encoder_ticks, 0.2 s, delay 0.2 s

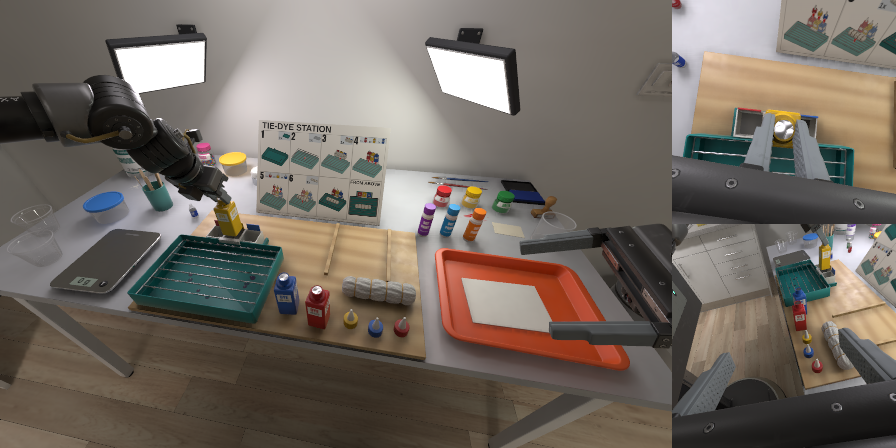R joints 44 74 -10 141 -51 33 -86, 355 -219 301, 13 90 -42, 99 -13 3, 110. L joints 120 47 -121 99 -56 -2 -48, 642 354 183, 50 -8 -86, -16 -99 -1, 20. Torso joints 605. Camera 134 9 560, 76 8 -65, 11 -99 0
2550,2893,1936,3652,1471,2424,1075,110,3414,2582,668,3177,1414,2026,1507,20,605

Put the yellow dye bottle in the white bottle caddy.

2550,2892,1936,3652,1472,2424,1075,110,3376,2582,666,3172,1439,2004,1496,9,605
